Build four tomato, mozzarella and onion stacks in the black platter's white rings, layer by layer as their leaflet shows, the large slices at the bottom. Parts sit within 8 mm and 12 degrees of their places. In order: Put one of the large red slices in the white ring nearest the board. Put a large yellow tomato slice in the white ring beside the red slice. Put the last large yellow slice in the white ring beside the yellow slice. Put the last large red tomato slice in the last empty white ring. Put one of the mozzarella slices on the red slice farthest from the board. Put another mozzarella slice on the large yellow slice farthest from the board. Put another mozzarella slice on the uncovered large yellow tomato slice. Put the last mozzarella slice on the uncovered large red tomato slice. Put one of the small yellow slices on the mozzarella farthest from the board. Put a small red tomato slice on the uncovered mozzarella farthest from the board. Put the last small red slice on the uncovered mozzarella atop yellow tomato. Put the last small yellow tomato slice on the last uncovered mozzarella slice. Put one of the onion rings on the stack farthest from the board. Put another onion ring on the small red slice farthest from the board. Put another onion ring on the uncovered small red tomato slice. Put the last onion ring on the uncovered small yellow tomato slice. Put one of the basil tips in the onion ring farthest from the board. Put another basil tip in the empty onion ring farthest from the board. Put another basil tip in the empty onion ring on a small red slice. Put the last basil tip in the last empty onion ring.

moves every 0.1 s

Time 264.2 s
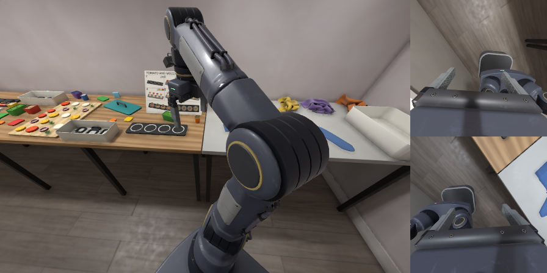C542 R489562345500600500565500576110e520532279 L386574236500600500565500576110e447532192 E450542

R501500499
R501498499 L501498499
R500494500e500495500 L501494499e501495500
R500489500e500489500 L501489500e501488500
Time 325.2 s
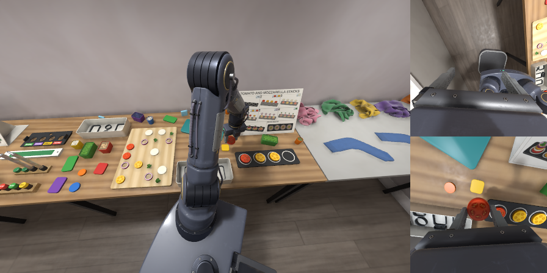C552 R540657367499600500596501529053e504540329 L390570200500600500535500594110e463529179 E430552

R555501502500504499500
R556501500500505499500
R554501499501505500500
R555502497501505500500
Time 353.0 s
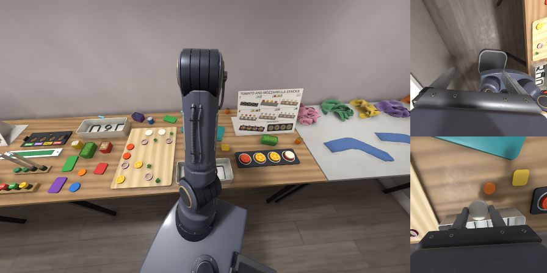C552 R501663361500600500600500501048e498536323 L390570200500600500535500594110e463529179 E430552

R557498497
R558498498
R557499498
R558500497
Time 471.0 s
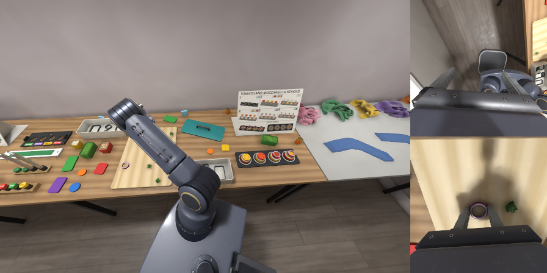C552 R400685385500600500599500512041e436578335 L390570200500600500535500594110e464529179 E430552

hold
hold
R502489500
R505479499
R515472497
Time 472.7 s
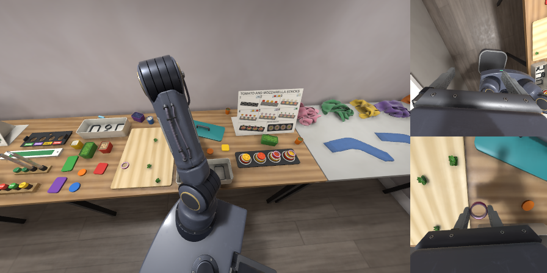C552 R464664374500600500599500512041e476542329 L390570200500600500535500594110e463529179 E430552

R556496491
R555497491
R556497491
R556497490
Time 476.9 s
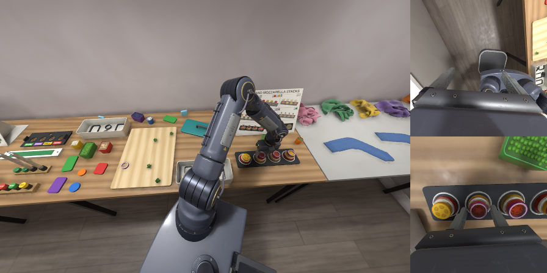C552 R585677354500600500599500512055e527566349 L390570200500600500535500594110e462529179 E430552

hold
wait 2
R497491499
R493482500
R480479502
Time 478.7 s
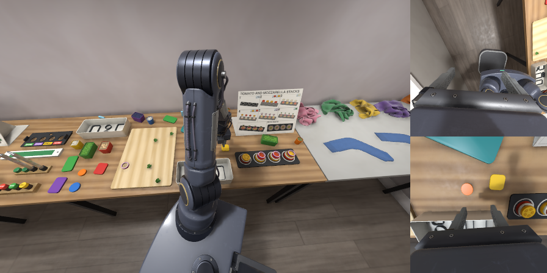C552 R515663361500600500599500512055e498538326 L390570200500600500535500594110e463529179 E430552

R445498500
R446498499
R445498497
R445499497
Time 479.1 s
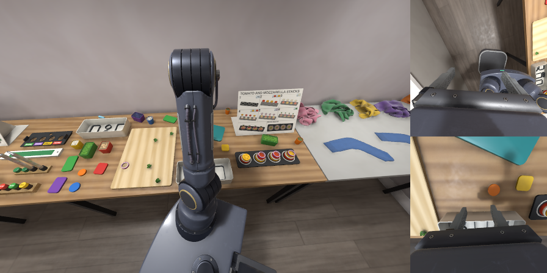C552 R492663361500600500599500512055e493536322 L390570200500600500535500594110e463529179 E430552

R445499496
R445499496
R446500495
R445501493499500500500
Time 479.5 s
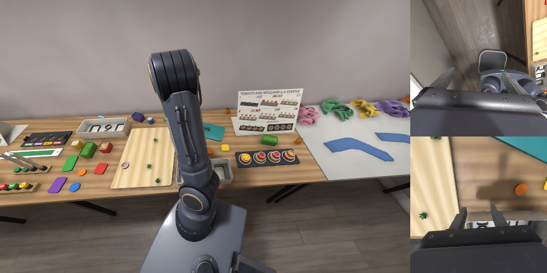C552 R468663360500600500599500512055e483537322 L390570200500600500535500594110e463529179 E430552

R445500493
R446501493
R448501492
R448502491
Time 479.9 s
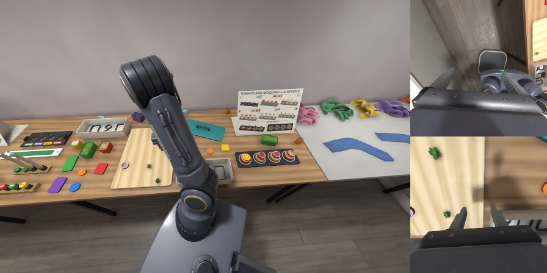C552 R447663357501600500599499512055e469539320 L390570200500600500535500594110e463529179 E430552

R447502490
R446503489
R447503489
R447504488
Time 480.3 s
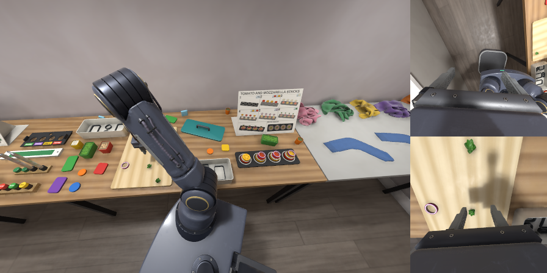C552 R424665353501600500599500512055e455545316 L390570200500600500535500594110e463529179 E430552

R448505488
R447506486
R449507486
R449510486
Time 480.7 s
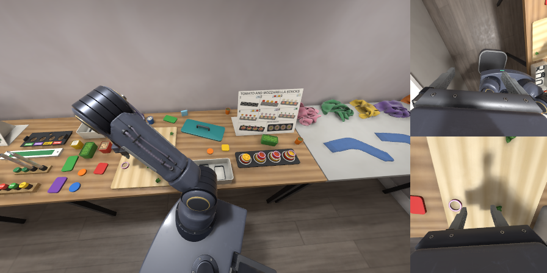C552 R398668347500600500599500512055e442553312 L390570200500600500535500594110e463529179 E430552

R451514486
R460519488
R470522490
R484520495
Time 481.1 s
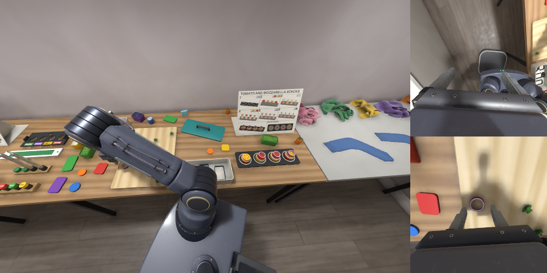C552 R382677342501600499599499512055e430564309 L390570200500600500535500594110e464529179 E430552

R494517498
R500510500
R501503500
hold
hold
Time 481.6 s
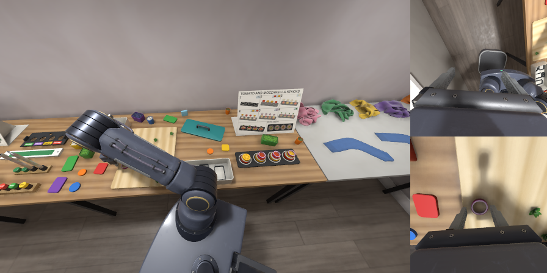C552 R381681342500600500599500512055e428568310 L390570200500600500535500594110e464529179 E430552

hold
hold
hold
R502499501
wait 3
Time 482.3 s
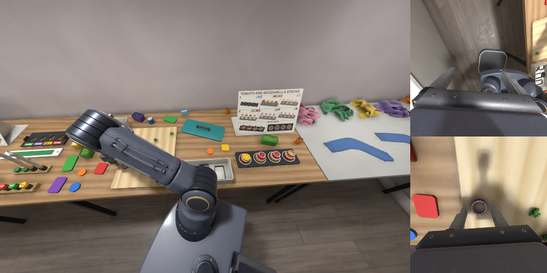C552 R382681343500600500599500512055e428568310 L390570200500600500535500594110e464529179 E430552

R502505499500500500497
R503510499
R502509500
R501505500
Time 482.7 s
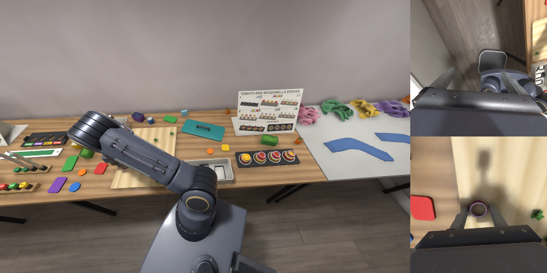C552 R382684343500600500599500512052e427569310 L390570200500600500535500594110e464529179 E430552

R501503500501500500497
hold
R501499499500500500497
hold
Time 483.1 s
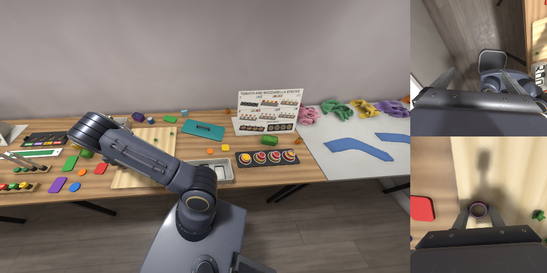C552 R382684342500600500599500512047e427570310 L390570200500600500535500594110e464529179 E430552

R501499500500500500497
hold
R501499500500500500497
hold
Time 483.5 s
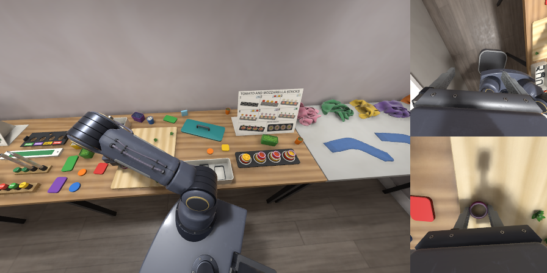C552 R382684343500600500599500512041e427570310 L390570200500600500535500594110e464529179 E430552

R500499500500500501497
hold
R501500500500500500500
hold
R501498500
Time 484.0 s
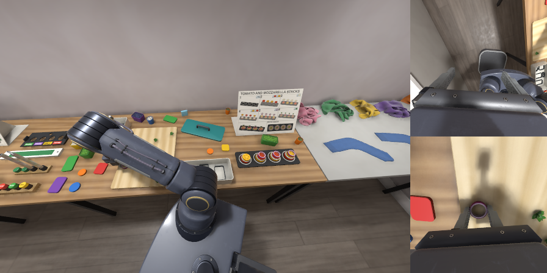C552 R382684343500600500599500512040e427570310 L390570200500600500535500594110e464529179 E430552

R502490500
R504481501e506488495
R514473504e512480496
R526471508
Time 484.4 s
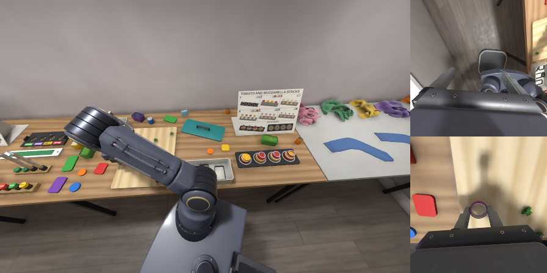C552 R386676344500600500599500512040e430565309 L390570200500600500535500594110e464529179 E430552

R538474511
R546480514
R551485515
R552488514
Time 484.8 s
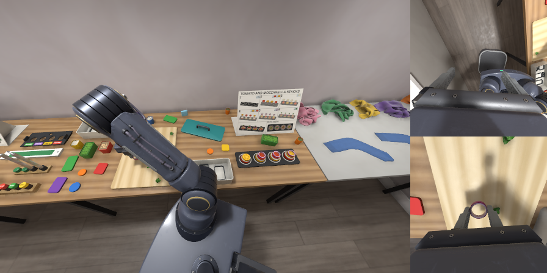C552 R403669349499600500599501512040e442552312 L390570200500600500535500594110e463529179 E430552

R554490513
R553492512
R553493512
R554494511
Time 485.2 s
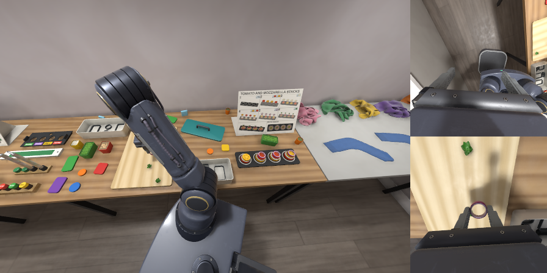C552 R429665355500600500599500512040e456544317 L390570200500600500535500594110e463529179 E430552

R554495509
R555495508
R555496507
R554497506
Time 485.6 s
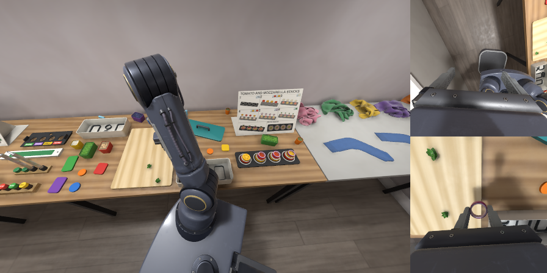C552 R452663358500600500599500512040e471539320 L390570200500600500535500594110e463529179 E430552

R554497506
R554497505
R556497504
R555497502
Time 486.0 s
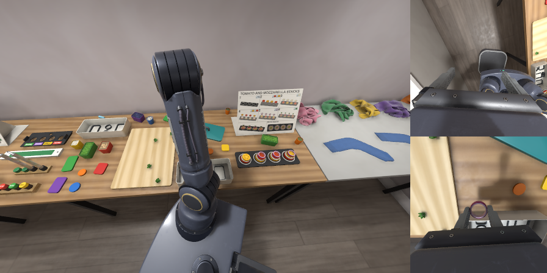C552 R473662360500600500599500512040e485536322 L390570200500600500535500594110e463529179 E430552

R557498501
R556499501
R556499500
R555499499
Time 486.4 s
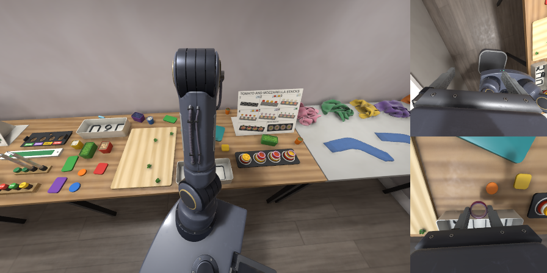C552 R497662360500600500599500512040e496535321 L390570200500600500535500594110e463529179 E430552

R555500498500500500500
R556500497
R554501496
R553501495
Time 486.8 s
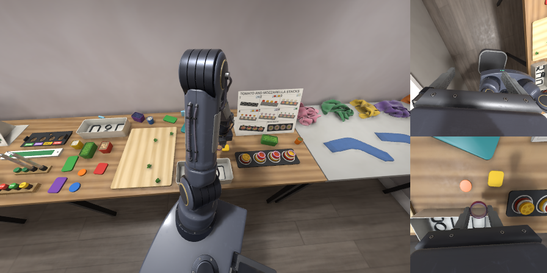C552 R523662358499600500599501512040e499537324 L390570200500600500535500594110e463529179 E430552

R556502494
R556502493
R555504492
R554505491
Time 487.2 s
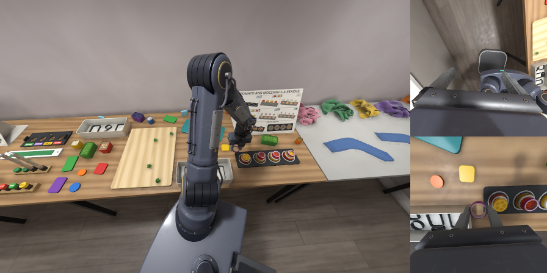C552 R547664355499600500599501512040e503542333 L390570200500600500535500594110e463529179 E430552

R547506491
R540507492
R527510494
R514511496
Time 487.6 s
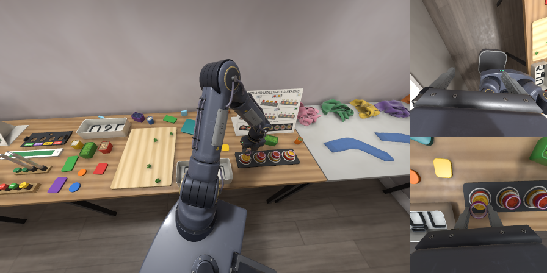C552 R561668352499600500599501512040e510550341 L390570200500600500535500594110e463529179 E430552

R506507498
hold
hold
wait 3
R499499499
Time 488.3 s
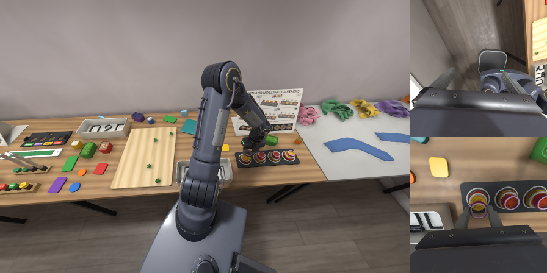C552 R562669352500600500599500512040e512551343 L390570200500600500535500594110e463529179 E430552

hold
R499499499
hold
hold
R500506499
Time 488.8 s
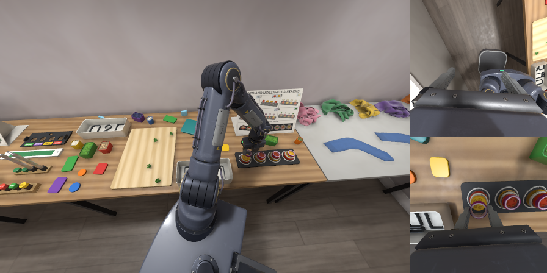C552 R562669352500600500599500512040e511551342 L390570200500600500535500594110e463529179 E430552

R500512499
R500517499
R501517500
R501513499
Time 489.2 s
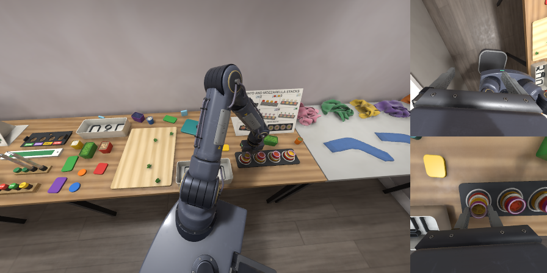C552 R562675352500600500599500512040e514555346 L390570200500600500535500594110e463529179 E430552

R500507500500500500515
R500503499
hold
hold
